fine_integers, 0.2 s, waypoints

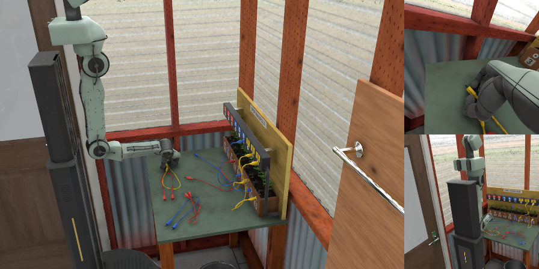R 372 217 -1, -25 23 -94, 67 74 0, 12, tips 22 34 128, 23 78 130, 8 53 89, -13 49 80. Base. Camera 235 -1622 1121, 17 88 -45, 98 -20 -2
37228,21675,-131,-10167,-26211,-1722,1193,2201,3442,12845,2330,7822,13033,833,5267,8937,-1334,4861,7984,0,0,0

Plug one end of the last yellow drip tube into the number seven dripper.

37222,21669,65,-10165,-26212,-1732,764,2198,3618,12835,2330,7322,13033,834,5268,8948,-1333,4860,7993,-24,0,-5
